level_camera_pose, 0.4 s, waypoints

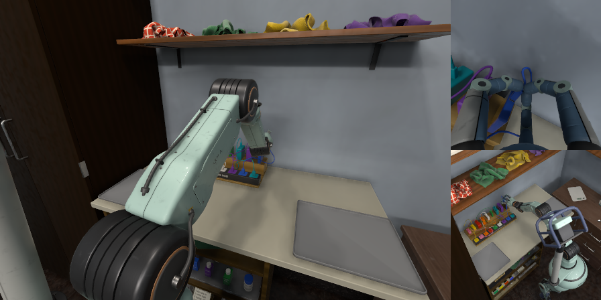R 197 362 982, 25 21 95, 97 -1 -25, 3, tips 0 -13 133, 3 3 132, -9 6 132. Base. Camera 551, 0 40 92, 100 0 0
R549591495525521595597499475003t500500500i500500500m500500500 B500500500

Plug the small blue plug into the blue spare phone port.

R548593493529547583595495469000t500504498i495497497m504496496
